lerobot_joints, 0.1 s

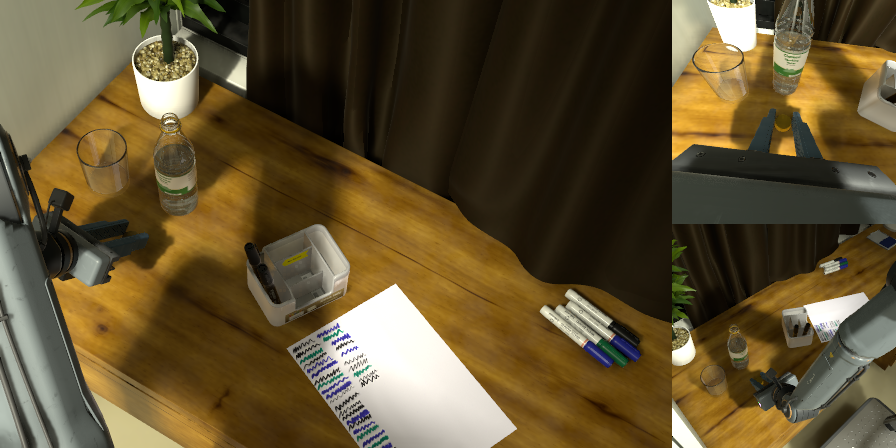R joints -54 37 126 -105 43 -22, 532 346 45, 76 -7 -64, -9 -100 0, 31. Torso joints 568. Camera -92 -305 1362, 51 24 -82, 51 -86 6
{"j1.pos": -54.2, "j2.pos": 36.9, "j3.pos": 125.8, "j4.pos": -105.3, "j5.pos": 43.0, "j6.pos": -22.1, "grip.pos": 24, "t1.pos": 568.2}

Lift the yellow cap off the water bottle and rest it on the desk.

{"j1.pos": -54.2, "j2.pos": 39.5, "j3.pos": 125.3, "j4.pos": -107.7, "j5.pos": 43.5, "j6.pos": -19.0, "grip.pos": 18, "t1.pos": 568.3}
